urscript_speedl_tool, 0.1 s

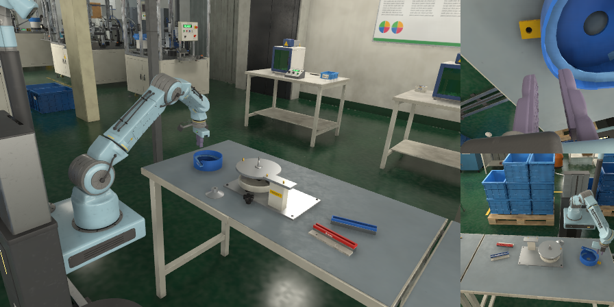R -134 571 1522, 0 100 0, 50 0 -87, 20. Base. Camera 661, 1 38 93, 100 -4 0

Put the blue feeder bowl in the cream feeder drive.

speedl(in_tool([0.022, 0.010, 0.041, 0.00, 0.00, 0.00]), a=5)
rq_move(184)
set_base([0.000, 0.000, 0.00])
